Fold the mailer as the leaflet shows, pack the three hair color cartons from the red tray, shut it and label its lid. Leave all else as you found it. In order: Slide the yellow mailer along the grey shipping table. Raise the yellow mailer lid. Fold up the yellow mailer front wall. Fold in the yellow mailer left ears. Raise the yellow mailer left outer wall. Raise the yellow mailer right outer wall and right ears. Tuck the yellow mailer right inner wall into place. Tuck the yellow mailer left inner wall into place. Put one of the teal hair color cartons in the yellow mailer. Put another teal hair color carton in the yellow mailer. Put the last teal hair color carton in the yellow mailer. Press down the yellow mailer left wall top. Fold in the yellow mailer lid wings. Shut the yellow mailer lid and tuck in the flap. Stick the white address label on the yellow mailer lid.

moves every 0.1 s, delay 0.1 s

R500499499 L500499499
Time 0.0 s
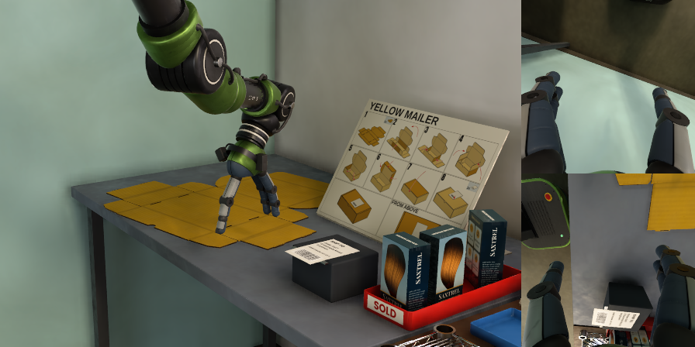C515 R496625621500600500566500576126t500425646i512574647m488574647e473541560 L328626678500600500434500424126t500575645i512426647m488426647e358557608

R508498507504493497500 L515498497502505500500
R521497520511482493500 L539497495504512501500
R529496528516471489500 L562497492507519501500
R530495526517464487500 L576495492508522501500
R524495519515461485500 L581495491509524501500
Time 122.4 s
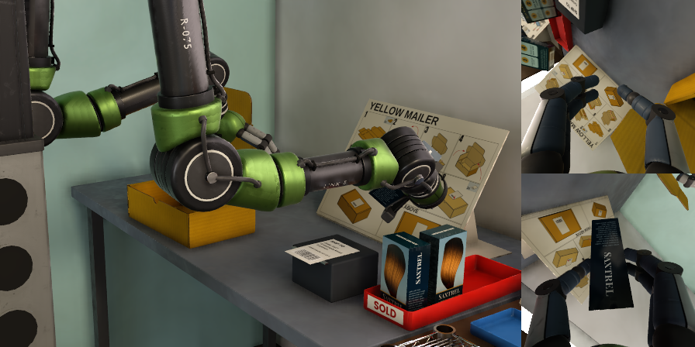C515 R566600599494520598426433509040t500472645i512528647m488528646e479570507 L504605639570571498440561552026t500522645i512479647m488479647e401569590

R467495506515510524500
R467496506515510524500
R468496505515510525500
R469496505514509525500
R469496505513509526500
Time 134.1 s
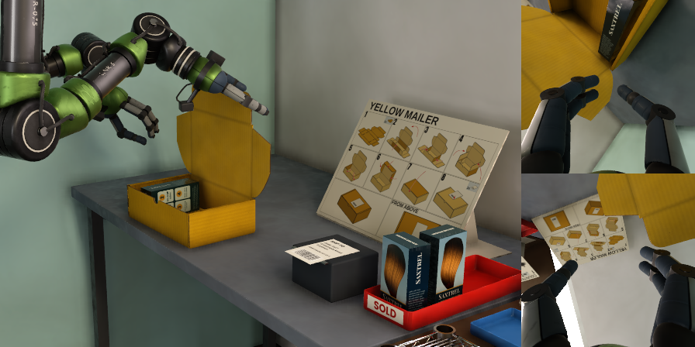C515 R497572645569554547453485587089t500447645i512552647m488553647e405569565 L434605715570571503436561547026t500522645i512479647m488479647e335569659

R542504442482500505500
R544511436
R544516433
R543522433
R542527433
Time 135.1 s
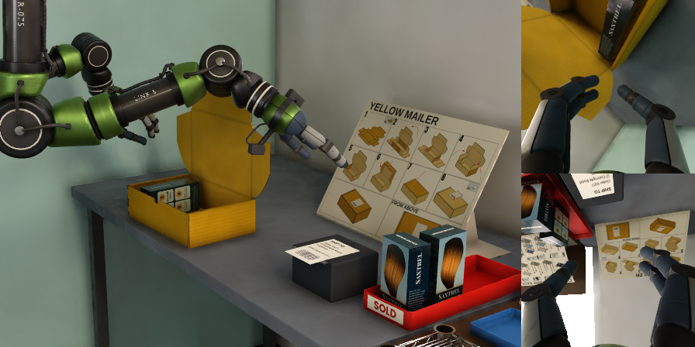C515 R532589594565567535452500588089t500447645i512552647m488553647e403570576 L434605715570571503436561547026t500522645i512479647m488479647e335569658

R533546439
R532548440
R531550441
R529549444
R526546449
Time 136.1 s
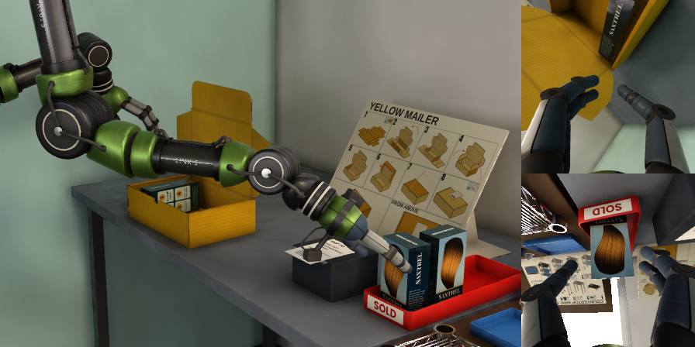C515 R552620556566567535453500588089t500447645i512552647m488553647e425569575 L434605715570571503436561547026t500522645i512479647m488479647e335569658

hold
R504505507
R510510513
R515516516
R518517515
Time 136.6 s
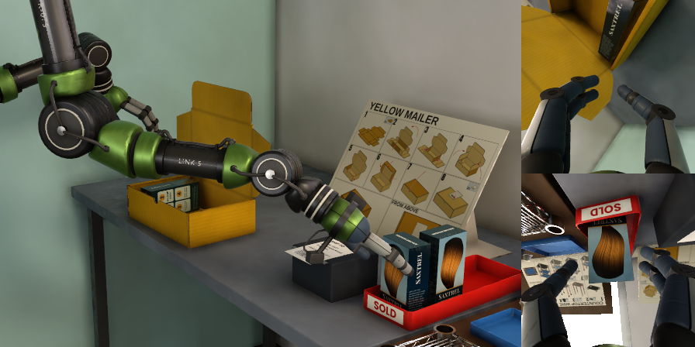C515 R554622559566567535453500588089t500447645i512552647m488553647e426569575 L434605715570571503436561547026t500522645i512479647m488479647e335569658

R518518512
R516516510
R511511507
hold
hold
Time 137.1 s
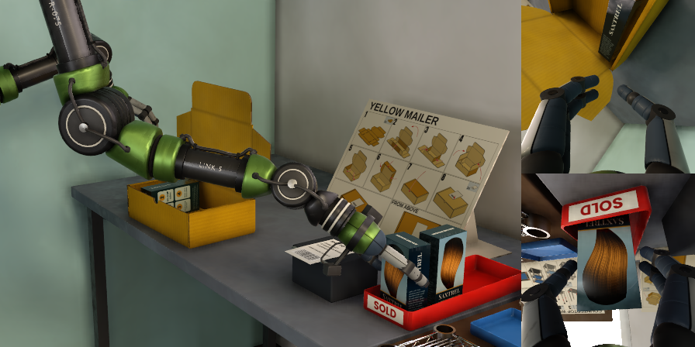C515 R561629563566567535453500588089t500447645i512552647m488553647e434568574 L434605715570571503436561547026t500522645i512479647m488479647e335569658

hold
hold
Rt500506500i500495500m500495500
hold
Rt500506500i500495500
Rt500506500i500495500m500495500
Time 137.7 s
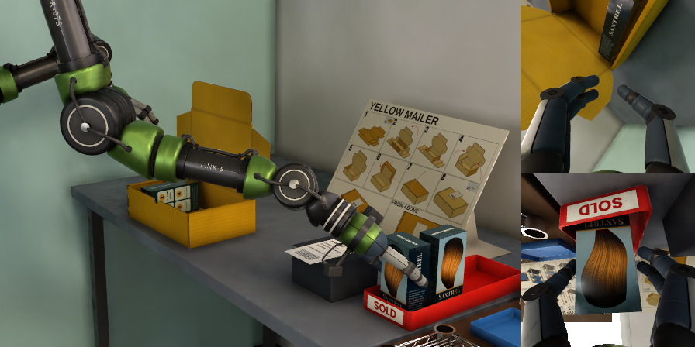C515 R561629563566567535453500588081t500451645i512549647m488549647e435568574 L434605715570571503436561547026t500522645i512479647m488479647e335569658

Rt500506500i500495500m500495500
Rt500505500i500495500m500495500
Rt500505500i500495500m500495500
Rt500501500i500495500m500495500
Ri500499500m500495500
Rt500504500i500498500m500498500
Rt500510500i500495500m500496500
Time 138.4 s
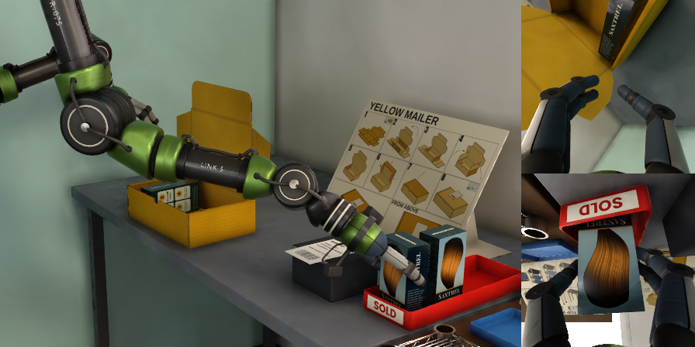C515 R561629563566567535453500588069t500457645i512542647m488542647e435568574 L434605715570571503436561547026t500522645i512479647m488479647e335569658

Rt500514498i500492499m500493499
R499491499i500491499m500492499
R498476499i500490499m500490499
R496461500i500489499
R492451502501501501500t500510499
R484452508503504502500
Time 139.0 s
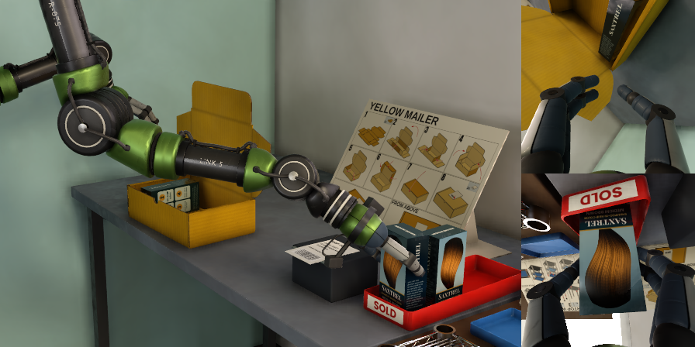C515 R561624563566567535453500588066t500460645i512542646m488542647e433568575 L434605715570571503436561547026t500522645i512479647m488479647e335569658

R473460516506507504500
R463471523509510506500
R458478528510512508500
R456482530511514509500
R455485532512515509500
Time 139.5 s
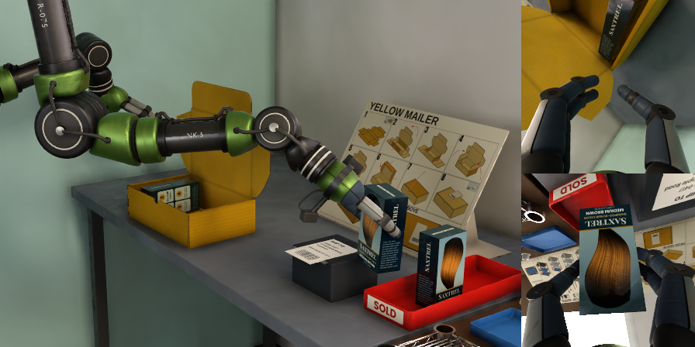C515 R551609569565568534463490592066t500460645i512542646m488542647e422570577 L434605715570571503436561547026t500522645i512479647m488479647e335569658

R455486532513516509500
R456488533514516510500
R457489534514517511500
R457491535515518511500
R457493536515519512500
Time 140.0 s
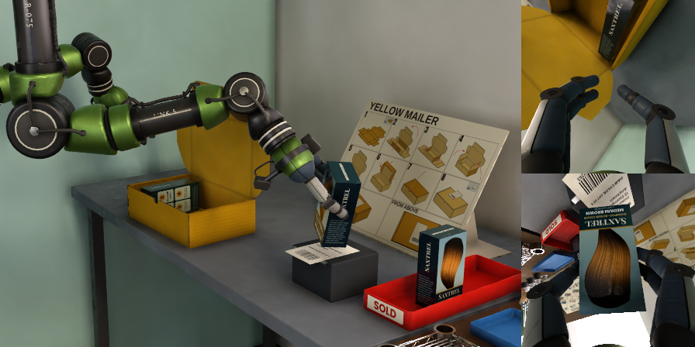C515 R534603581563570532484472595066t500460645i512542646m488542647e410570578 L434605715570571503436561547026t500522645i512479647m488479647e335569658

R458495537516520512500
R459497538517520513500
R461499538518521514500
R463501538518521514500
R465502538518521514500
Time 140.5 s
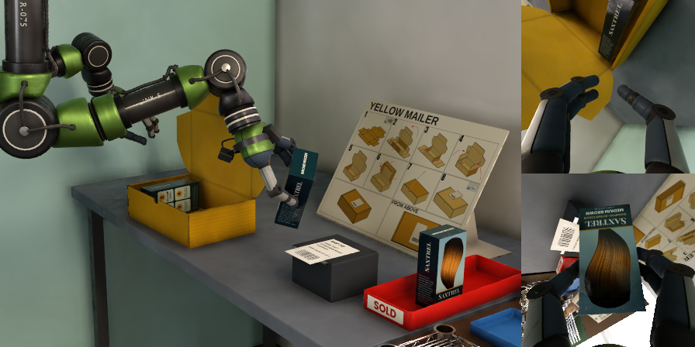C515 R516601598560574530520450584066t500460645i512542646m488542647e404570576 L434605715570571503436561547026t500522645i512479647m488479647e335569659

R466504538518521514500
R468505537518521514500
R469507537518521514500
R471508536518522514500
R472509536518522514500
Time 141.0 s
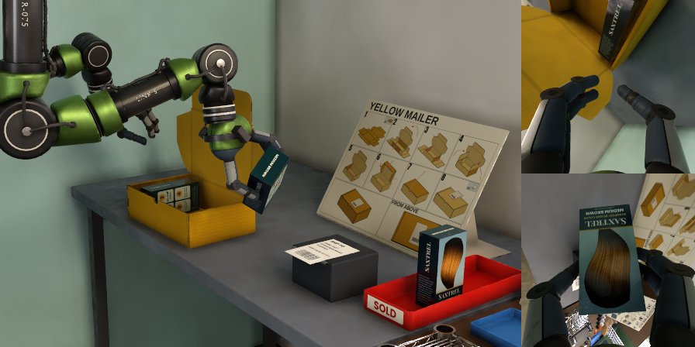C515 R502603614555577532553438559065t500460645i512542646m488542647e403570574 L434605715570571503436561547026t500522645i512479647m488479647e335569659

R473509536518522514500
R473510536518521514500
R473510535518521514500
R473511535518521514500
R474510535519522514500
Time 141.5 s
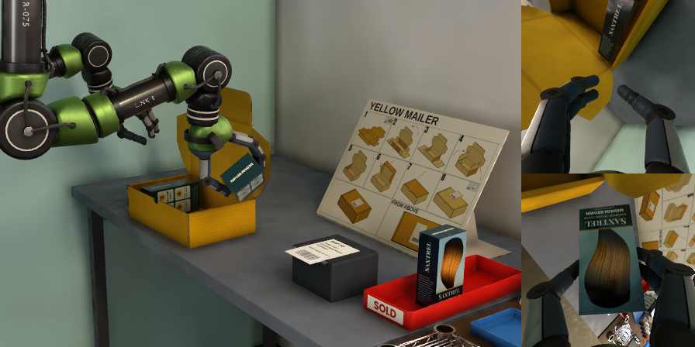C515 R491607629551579535577441523065t500460645i512542646m488542647e403569572 L434605715570571503436561547026t500522645i512479647m488479647e335569659

R474510536519522514500
R474510536518522514500
R474511536518522513500
R473510535518522513500
R473509535519522513500
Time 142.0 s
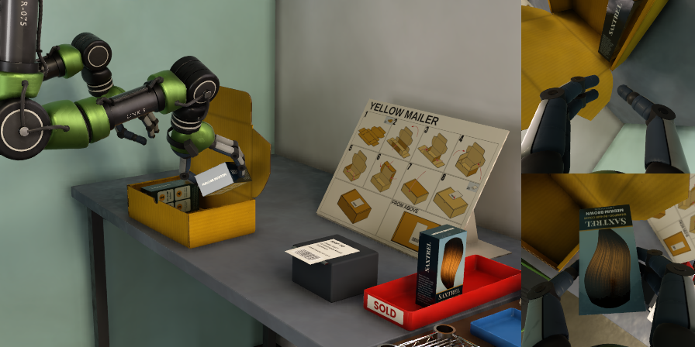C515 R481611644547579539588456483065t500460645i512542646m488542647e400569569 L434605715570571503436561547026t500522645i512479647m488479647e335569659

R472509535519521514500
R471508536519521514500
R470508536518522513500
R469507536518522513500
R468506536518522513500
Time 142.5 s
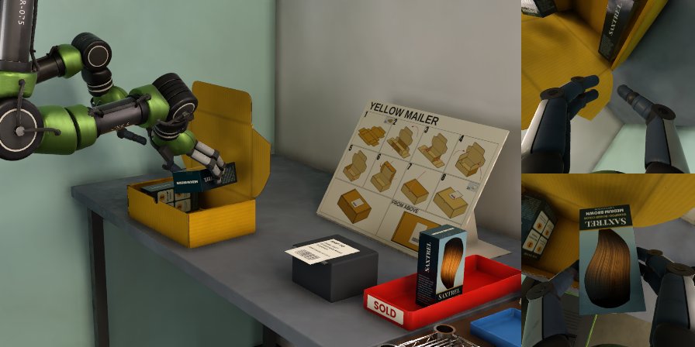C515 R470615659545577544583481448065t500460645i512542646m488542647e398568563 L434605715570571503436561547026t500522645i512479647m488479647e335569659

R468505536519522513500
R467504536519522513500
R472503530515518511500
R482502519510511507500
hold
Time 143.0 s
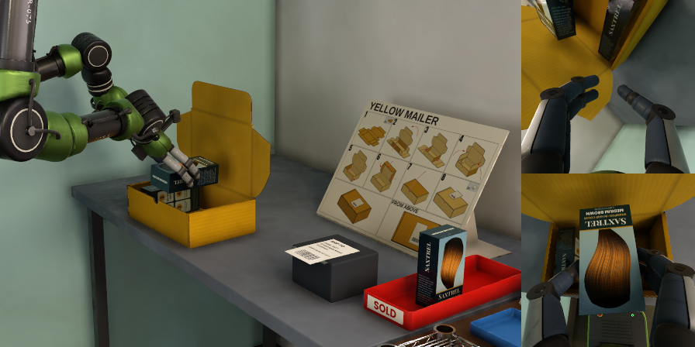C515 R457617673546575549564510424065t500460645i512542646m488542647e402567557 L434605715570571503436561547026t500522645i512479647m488479647e335569659

hold
R499499500
hold
R500500500
R507508505
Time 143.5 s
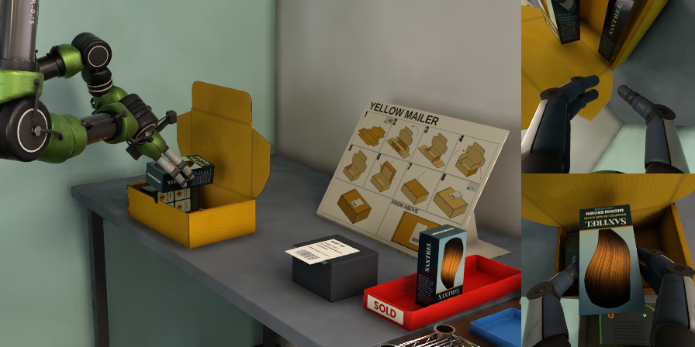C515 R455617676546574550560515422065t500460645i512542646m488542647e403567557 L434605715570571503436561547026t500522645i512479647m488479647e335569659

R514518511
R515529512
R512536509
R507539505
R505538503
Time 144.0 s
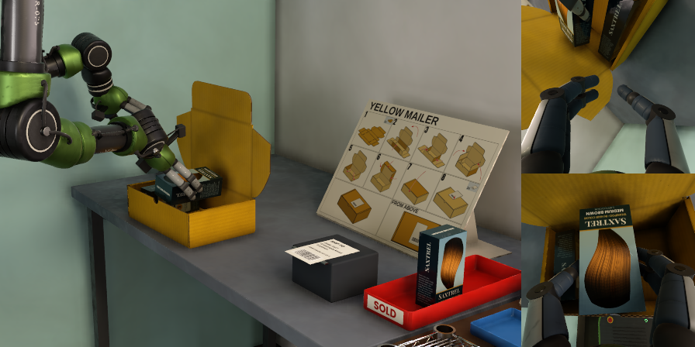C515 R460627680546574550560515422065t500460645i512542646m488542647e405569563 L434605715570571503436561547026t500522645i512479647m488479647e335569659

R502534503
R499528505
R495520508
R492511511
R492505508
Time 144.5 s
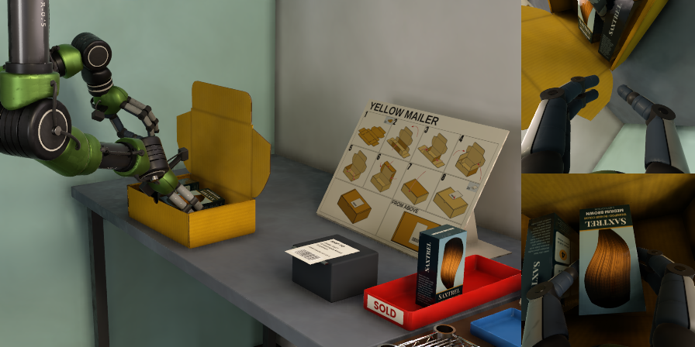C515 R460640682546573550560515422065t500460645i512542646m488542647e408569569 L434605715570571503436561547026t500522645i512479647m488479647e335569659

hold
hold
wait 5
R500500499
hold
hold
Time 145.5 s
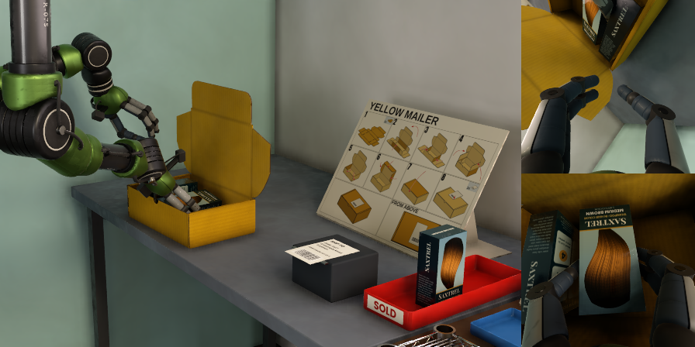C515 R458641684546574550560516422065t500460645i512542646m488542647e409570570 L434605715570571503436561547026t500522645i512479647m488479647e335569659

hold
Rt500508499i500493499m500493499
Rt500503500i500497500m500498500
R499498499t500499500i500501500m500501500
Rt500498500i500502500m500502500
Rt500497500i500503500m500503500
Rt500496500i500504500m500504500
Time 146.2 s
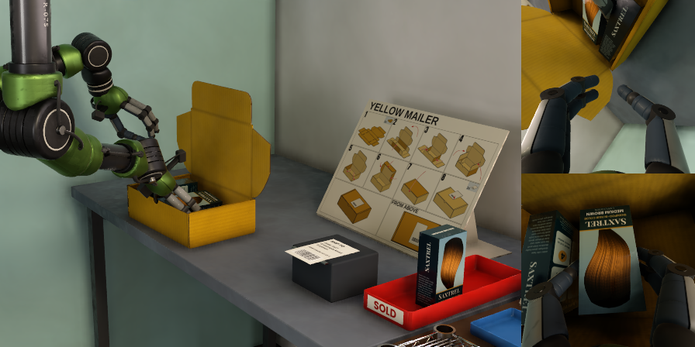C515 R459641684546574550560515422069t500458645i512544647m488544647e409570570 L434605715570571503436561547026t500522645i512479647m488479647e335569659

Rt500493500m500505500
Rt500494500i500502500m500503500
Rt500495500m500501500
Rt500499500m500499500
Rt500501500
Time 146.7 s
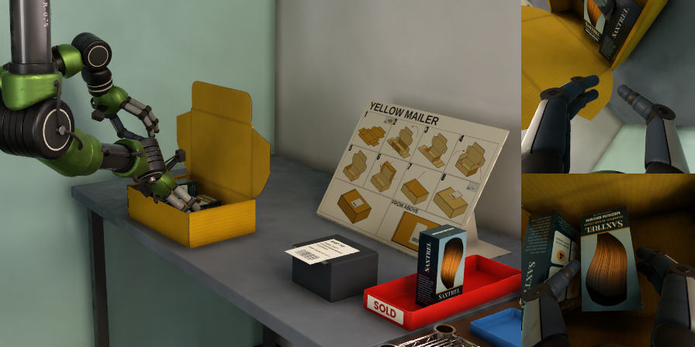C515 R459640684546574550560515422080t500451645i512547647m488548647e409570570 L434605715570571503436561547026t500522645i512479647m488479647e335569659

R499499499
R499498499
R499496499
R499494499
R499485497
R498474496
R497464494
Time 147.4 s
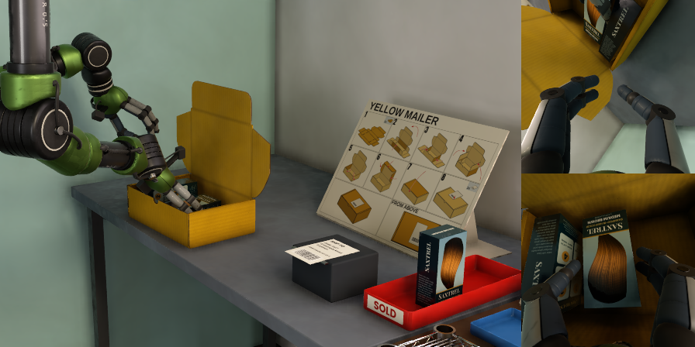C515 R458638683546574550560515422079t500451645i512547647m488548647e409570569 L434605715570571503436561547026t500522645i512479647m488479647e335569659

R497460493
R498470495
R499483497
hold
hold
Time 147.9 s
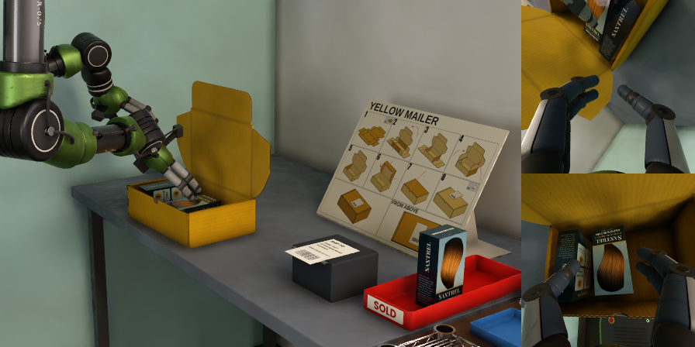C515 R458626681546574550560515422079t500451645i512547647m488548647e406569564 L434605715570571503436561547026t500522645i512479647m488479647e335569659

hold
R505494492499498485500t500505500i500496500m500496500
R512489484497497471500t500506500i500495500m500495500
R516485478494495461500i500495500m500495500
R519484476492495457500t500505500i500495500m500495500
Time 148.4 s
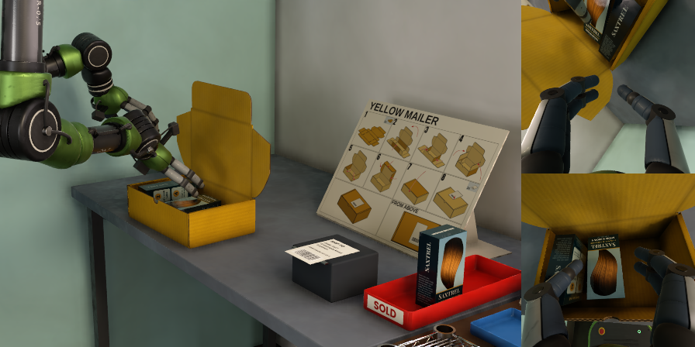C515 R460624679558565549564502423071t500456645i512544647m488544647e406568562 L434605715570571503436561547026t500522645i512479647m488479647e335569659

R520483476490494457500t500503500i500498500m500498500
R521484477488494457500t500506500i500496500m500496500
R520485477485494458500t500502500i500499500m500499500
R521486477483493459500t500505500i500496500m500496500
R522486475480493460500t500498500i500499500m500499500
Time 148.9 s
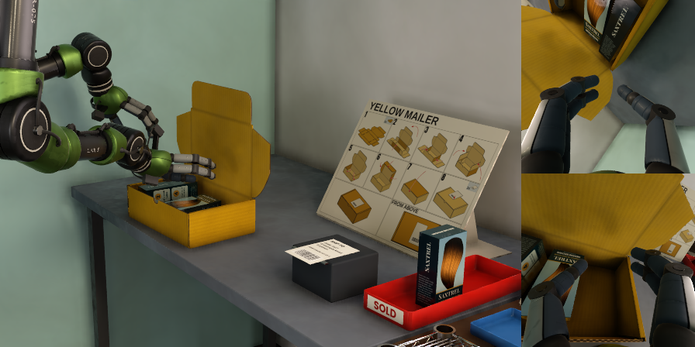C515 R469617669583530548556452433062t500461645i512540647m488540647e404566554 L434605715570571503436561547026t500522645i512479647m488479647e335569658

R523487475478493461500
R523487475476493462500i500501500
R523488475474492464500
R523488475472492466500
R523488475470492468500
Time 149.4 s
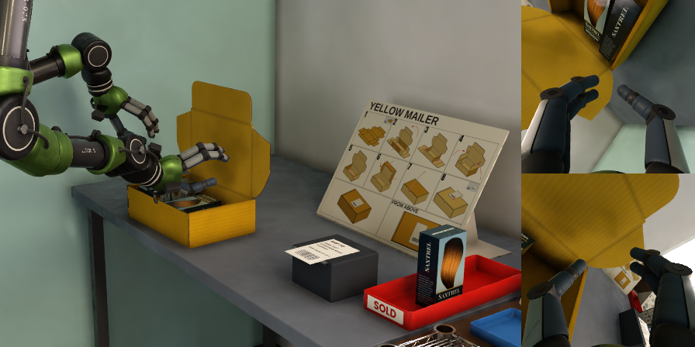C515 R479611659585500553525411461063t500460645i512539647m488539647e400565551 L434605715570571503436561547026t500522645i512479647m488479647e335569659

R524489474468492470500
R524489474466492472500
R524489474465492474500
R524489475463492476500
R524489474462491478500
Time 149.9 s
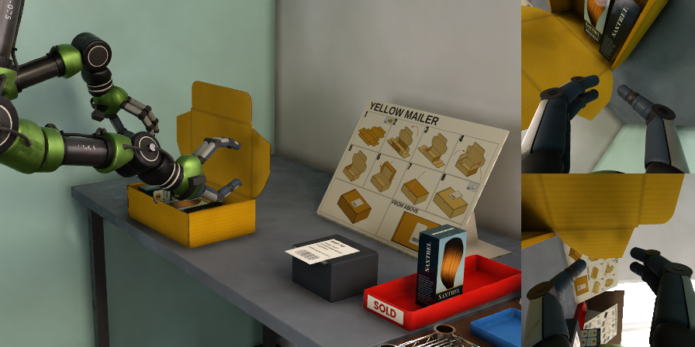C515 R489606649575494566487401507063t500460645i512539647m488539647e392564552 L434605715570571503436561547026t500522645i512479647m488479647e335569659

R523489475461491480500
R523490475460491483500
R523491475458491485500
R524491475457491488500
R524491476457491491500
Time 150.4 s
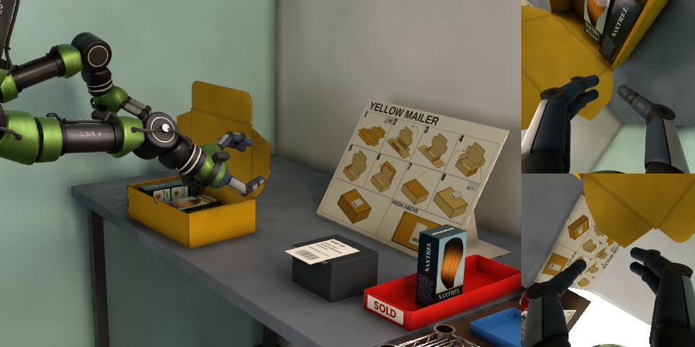C515 R498603640567516573459427554063t500460645i512539647m488539647e386564557 L434605715570571503436561547026t500522645i512479647m488479647e335569659

R524491476457491494500
R524492477456492496500
R523493477456492498500
R524494477457492501500
R530494471461493503500
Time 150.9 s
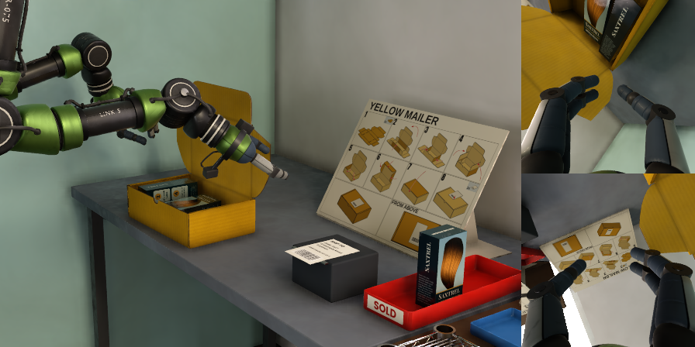C515 R508600630560554559446473580063t500459645i512539647m488539647e391566564 L434605715570571503436561547026t500522645i512479647m488479647e335569659

R537495463468494504500
R545498454479496503500
R551501447
R554505443
R555508441
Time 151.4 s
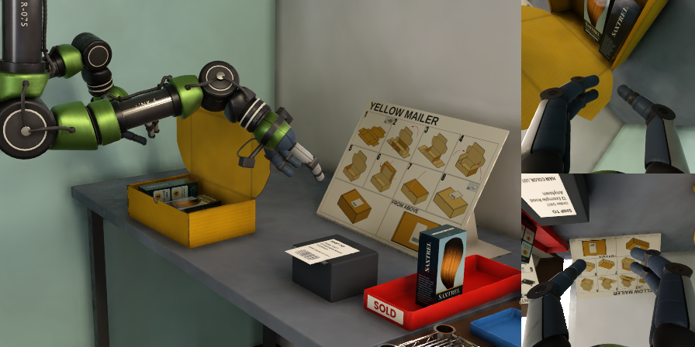C515 R525600613553574541440499580063t500459645i512539647m488539647e403569574 L434605715570571503436561547026t500522645i512479647m488479647e335569659

R555512441
R555515442499501499500
R554519443
R553522444
R552525445
